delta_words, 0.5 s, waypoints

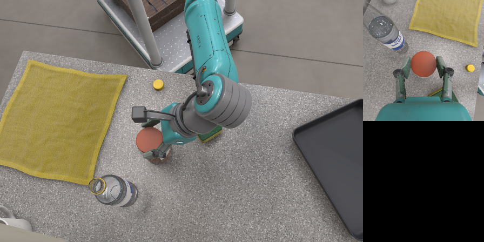R -138 622 169, -68 73 -6, -9 0 100, 59. Camera 1664, -10 94 32, 99 11 0

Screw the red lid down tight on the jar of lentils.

R right 0 tipaway 0 open 15
